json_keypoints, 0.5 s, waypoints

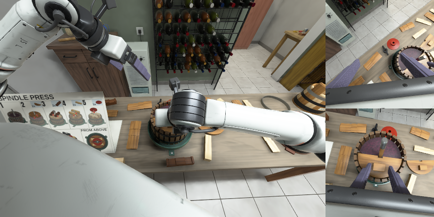R 393 106 169, 42 22 -88, 46 -89 0, 54. L 453 309 315, 54 -5 -84, -9 -100 0, 128. Base. Camera 140 33 565, 58 27 -76, 43 -91 0
{"right": {"points": [342.7, 79.9, 275.3, 375.8, 138.7, 169.4, 409.7, 73.0, 169.3]}, "left": {"points": [387.4, 315.3, 415.5, 446.0, 235.6, 315.0, 459.3, 383.0, 314.9]}, "base": [0.0, 0.0, 0.000]}

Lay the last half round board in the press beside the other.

{"right": {"points": [376.6, 50.6, 318.0, 417.1, 97.9, 209.0, 431.7, 25.5, 208.0]}}
